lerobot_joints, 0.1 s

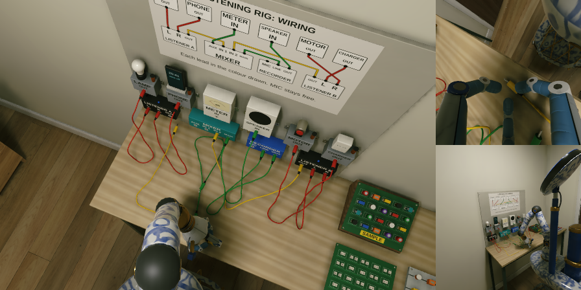R joints -7 18 15 136 135 -53 153, 343 -27 27, -4 -55 -83, 7 83 -55, 26, tips 0 -21 133, 18 10 132, -18 11 133. Torso joints 460. Base. Camera 199 -92 1282, 35 13 -93, 38 -92 1
{"j1.pos": -6.9, "j2.pos": 18.4, "j3.pos": 15.3, "j4.pos": 135.9, "j5.pos": 134.7, "j6.pos": -53.1, "j7.pos": 153.0, "grip.pos": 18, "thumb_x.pos": 0.0, "thumb_y.pos": -21.0, "thumb_z.pos": 132.7, "index_x.pos": 18.1, "index_y.pos": 10.3, "index_z.pos": 132.3, "middle_x.pos": -18.3, "middle_y.pos": 10.5, "middle_z.pos": 132.5, "t1.pos": 460.2, "forward.pos": 0.0, "left.pos": 0.0, "turn_left.pos": 0.0}

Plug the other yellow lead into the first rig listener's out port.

{"j1.pos": -7.2, "j2.pos": 19.9, "j3.pos": 14.6, "j4.pos": 136.9, "j5.pos": 132.7, "j6.pos": -51.2, "j7.pos": 155.4, "grip.pos": 19, "thumb_x.pos": 0.0, "thumb_y.pos": -21.4, "thumb_z.pos": 132.7, "index_x.pos": 18.2, "index_y.pos": 10.3, "index_z.pos": 132.2, "middle_x.pos": -18.2, "middle_y.pos": 10.5, "middle_z.pos": 132.6, "t1.pos": 460.3, "forward.pos": 0.0, "left.pos": 0.0, "turn_left.pos": 0.0}
